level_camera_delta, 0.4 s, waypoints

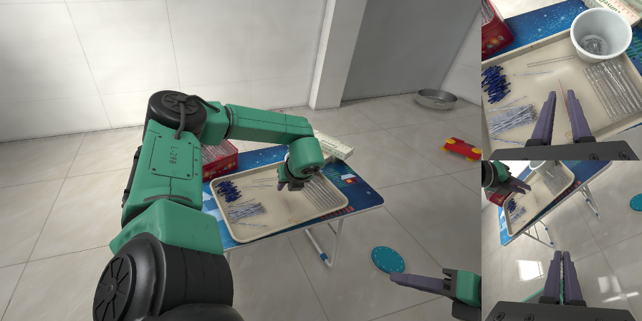R 301 461 231, -33 75 57, 85 50 -16, 4. L 132 515 539, -4 87 50, 100 0 8, 20. Camera 1048, 0 61 79, 100 0 0

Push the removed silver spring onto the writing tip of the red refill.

R500500500500500500497 L503501497500481499500
